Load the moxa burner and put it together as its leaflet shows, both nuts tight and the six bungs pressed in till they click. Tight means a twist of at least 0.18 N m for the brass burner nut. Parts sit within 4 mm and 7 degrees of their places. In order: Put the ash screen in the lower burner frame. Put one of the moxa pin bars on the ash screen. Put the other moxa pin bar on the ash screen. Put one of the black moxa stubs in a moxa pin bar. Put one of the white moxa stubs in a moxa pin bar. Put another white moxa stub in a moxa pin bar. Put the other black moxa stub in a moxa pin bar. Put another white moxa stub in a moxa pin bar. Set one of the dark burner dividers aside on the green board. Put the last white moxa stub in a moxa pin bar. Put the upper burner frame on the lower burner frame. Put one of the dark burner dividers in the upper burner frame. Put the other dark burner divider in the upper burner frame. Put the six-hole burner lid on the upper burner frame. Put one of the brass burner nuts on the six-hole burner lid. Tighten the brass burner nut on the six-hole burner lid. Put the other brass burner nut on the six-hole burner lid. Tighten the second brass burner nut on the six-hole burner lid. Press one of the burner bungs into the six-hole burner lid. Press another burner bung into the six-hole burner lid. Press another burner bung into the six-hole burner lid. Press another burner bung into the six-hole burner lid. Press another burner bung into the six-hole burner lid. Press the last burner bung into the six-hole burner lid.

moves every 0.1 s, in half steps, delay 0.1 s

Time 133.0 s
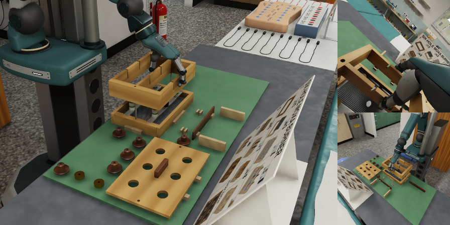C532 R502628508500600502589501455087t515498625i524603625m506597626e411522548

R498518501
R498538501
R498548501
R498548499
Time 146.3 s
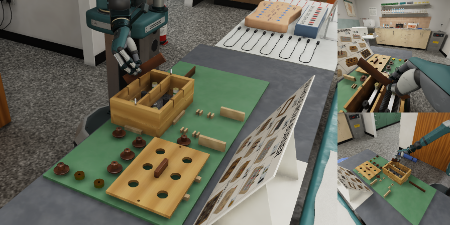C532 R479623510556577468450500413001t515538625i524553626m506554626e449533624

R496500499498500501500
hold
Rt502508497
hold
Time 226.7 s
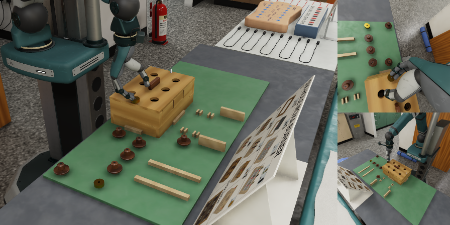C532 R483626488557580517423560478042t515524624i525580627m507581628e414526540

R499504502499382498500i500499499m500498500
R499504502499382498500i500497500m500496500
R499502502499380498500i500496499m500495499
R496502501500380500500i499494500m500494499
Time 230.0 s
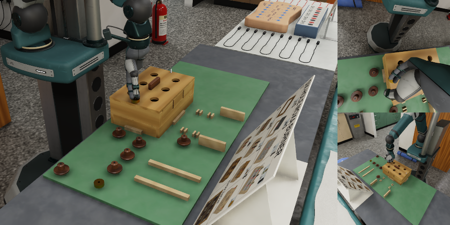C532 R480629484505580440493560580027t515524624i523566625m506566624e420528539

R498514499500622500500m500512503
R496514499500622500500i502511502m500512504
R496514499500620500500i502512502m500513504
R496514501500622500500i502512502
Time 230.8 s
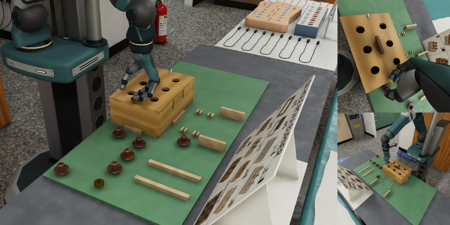C532 R477629487441580507580560490028t515524624i523567625m506568625e422532534

R499516502502622501500m500514504
R501516502502620501500
R501516502502620501500i502515501m500515504
R502516501502622501500i502515501
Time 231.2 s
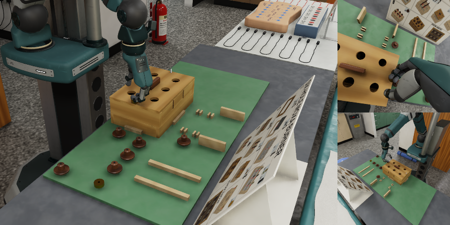C532 R478629490468581550543559432029t515524624i524567625m506568625e420530534

R502516501502622501500
R500516500502622501500i502515501
R502516499502622501500
R502516499502622501500m500516503
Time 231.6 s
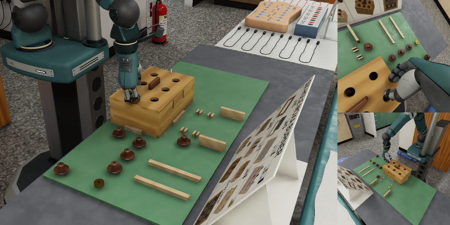C532 R481629490520580556475560424029t515524624i524569625m506568625e416528536

R502518499502620501500m500516504
R502518499502620501500
R502518499502622501500
R502518499502622501500i501513502
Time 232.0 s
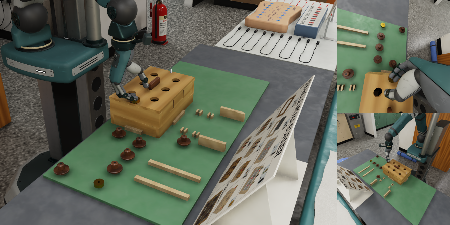C532 R482628487557579520426561472031t515524624i524570625m506570625e415526539

R502520499502614501500
R502520499501572502500i501512502
R504520501500528500500m501513503
Ri502512501
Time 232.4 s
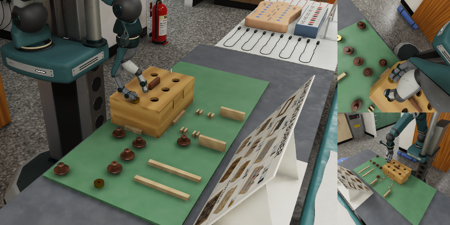C532 R482628485556580478426560530031t515524624i524570626m506570626e415526540

R504520501500502500500
Ri501512501
R504516499t500498500i501515501m500515503
R504502499m500516503
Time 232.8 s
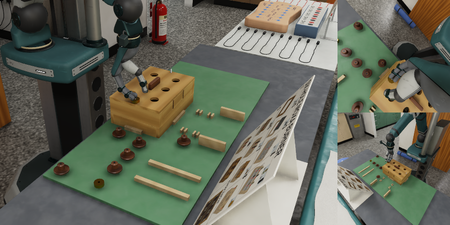C532 R482628485555580477426560531031t515524624i524570625m507570625e416526540

R504488501498496499500i501515501
R499488504494462493500
R493494506486426487500i500506500m500507500
R491498504480408487500i500501500m500502500
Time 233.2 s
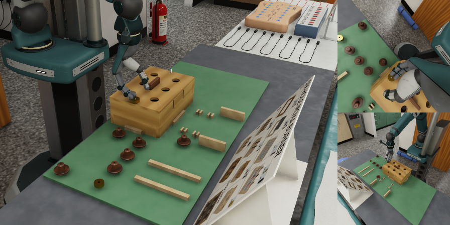C532 R483626486559579482424562521044t515522624i525582627m507582628e414525542

R491498504477406492500i500498499m500499499
R492500502476406494500i499492499m500497499
R492500502472406497500i499490499m500494498
R494502500469406500500m500492499
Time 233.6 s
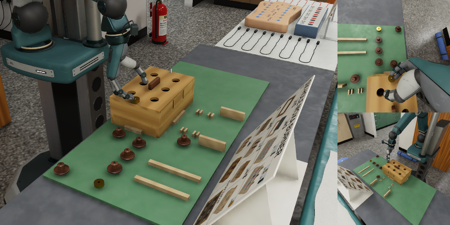C532 R481625488565574515436565460044t515522624i524580626m506581627e408522545

R496502499465406501500i500495500m500493499
R498504499462408504500i500498500
R497504497461408508500
R499506498457406511500m500499500
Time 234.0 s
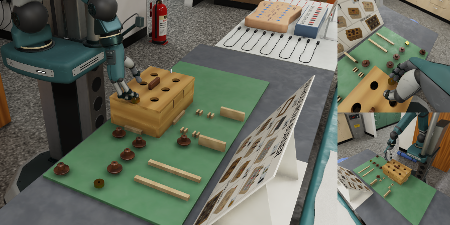C532 R480626489545582536481548414036t515522624i524572625m506573626e405521546

R502508499454408512500
R502508501452408515500
R504506501449408518500
R505508505447408520500
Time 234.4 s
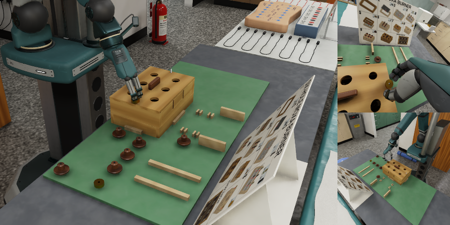C532 R479628488513596526542518411035t515522624i524572625m506572626e404521547

R508506506444410521500
R506502509442412522500
R504502509442418524500
R504514507463448516500
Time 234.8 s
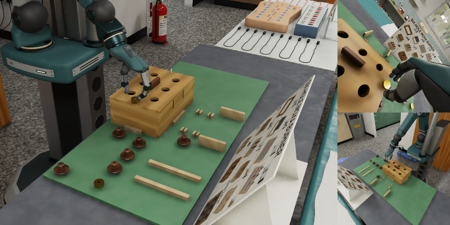C532 R479629487493599485589500454035t515522624i524572625m506572626e404520549

R503528503487482506500
R502526501
R501518502
R499508502
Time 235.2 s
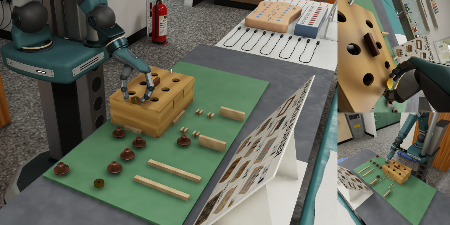C532 R480633487491594467597500475035t515522624i524572625m506572626e406521548

hold
hold
Rt500511500i501489500m500488500
hold
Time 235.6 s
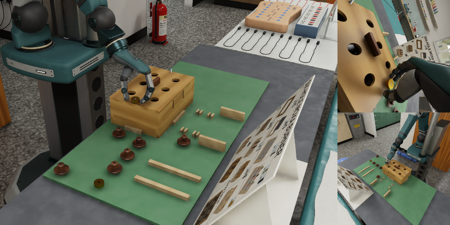C532 R480634487492594467597500475035t515522624i523572625m506572626e406521547

Rt500502500i500498500m500498499
Rt501512497i499494498m500494497
Rt503524491i498489496m499489494
Rt504531487i498484494m499484493
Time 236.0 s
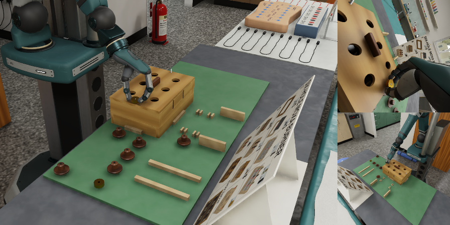C532 R480634487492594467597500475019t515530624i524565625m507564625e406521548

R498504499506506498500i498485495
R499502496514518496500i498485495m500485494
R499502496521526494500t504529488
R498502494523530492500
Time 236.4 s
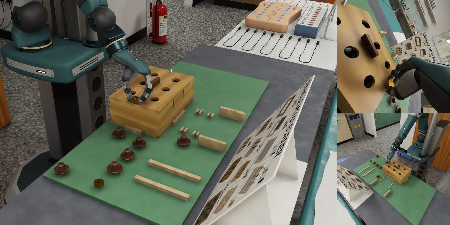C532 R480634487491596474594499467016t514532623i524563624m506563625e407521547

R498502494521528492500t506529487
R497502497515522494500
R497502497511518495500t508528488i497487496m499486494
R497502497511518493500
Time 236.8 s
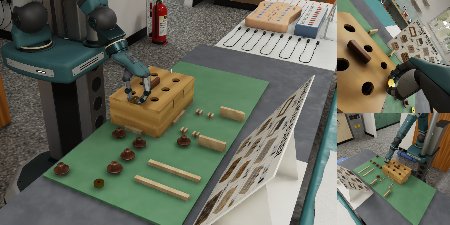C532 R480634487493599488587500451016t512532623i525563625m507563625e407521546

R497502497511518493500
R497500497511518493500t509526489
R498502499511518493500t509525490
R498502499511518493500i497487495m498487494
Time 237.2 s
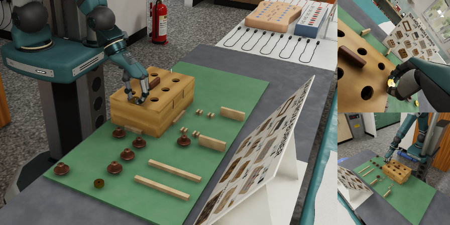C532 R479634487497600496580500440016t512532623i524563625m507563625e407521546

R498502499509518494500i497488496
R497502497509516494500t510524491m499487495
R497500497509518494500
R497502497508518492500t510525490i498486495
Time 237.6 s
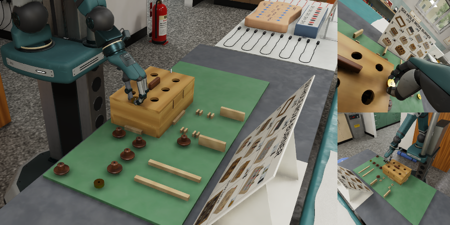C532 R479634487502600502572500431016t512532623i524563625m506563624e407521546

R498502499510522489500
R496502499513528486500
R496502499514532482500
R496502499513532480500
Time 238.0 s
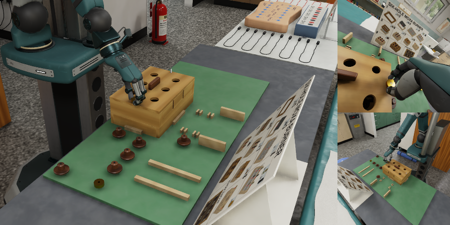C532 R479634487512599509559500419016t513532623i524563625m506563625e406521546

R496502499511530480500
R496502499511528480500
R496502499508522483500t510524490i497487495m499488495
R498502501504512491500
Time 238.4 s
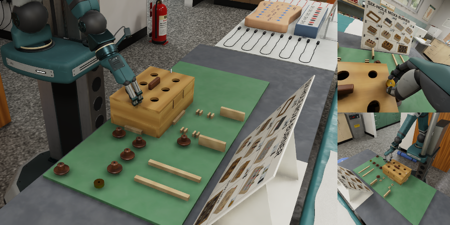C532 R479634487529595513541500409016t512532623i524563625m506563625e405521546

hold
Rt511525490i498486495
hold
Rt506513496i499492498m500493498
Rt499500500i499500500m500499500
Rt500498500i499502500m500502500
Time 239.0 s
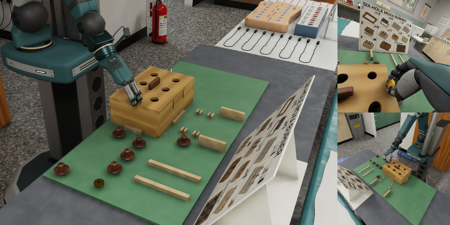C532 R479634487531594513539500408016t513532623i524564625m506563625e405521546

Rt500496500i499504500m500504500
Rt502492500i500507500m500507500
Rt503492501i500507500m500507500
Rt502495501i500503500m500504500
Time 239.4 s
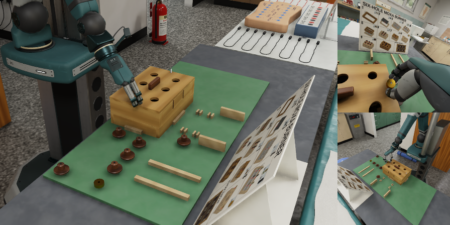C532 R479635487532594513538500408028t513526623i524570625m506569625e405521546

Rm501501500
R502498499493484512500t501500500
R506498500480452534500t501500500i500499500
R509498504467428546500
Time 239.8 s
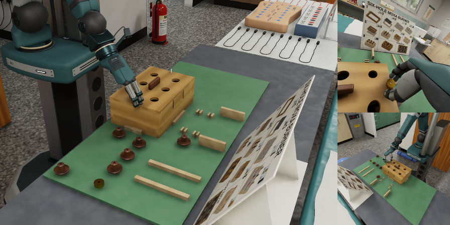C532 R479634487524596512547499412033t515523624i524571625m507571625e405521546

R510498508458416544500
R507500511453414539500
R503502512448418530500
R503502510458438520500
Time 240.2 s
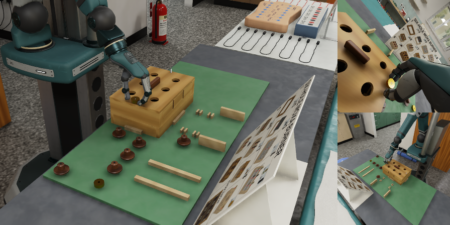C532 R479634487493598483590499456033t515523624i523571625m507571625e407521546

R500504506478470510500
Ri501500500
hold
R499504502
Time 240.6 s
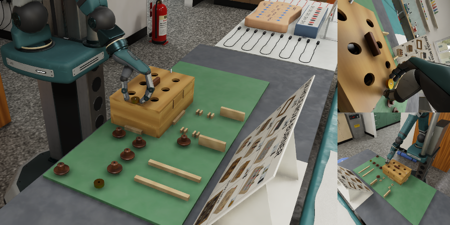C532 R480634487492594466597500475033t515523624i523571625m507571625e407521547

Rt500510500i501490500m500489500
Rt501507499i500497500m500497500
Rt502519495i499490498m499492497
Rt503529489i498485495m499488494
Rt503531487i498484494m499486494
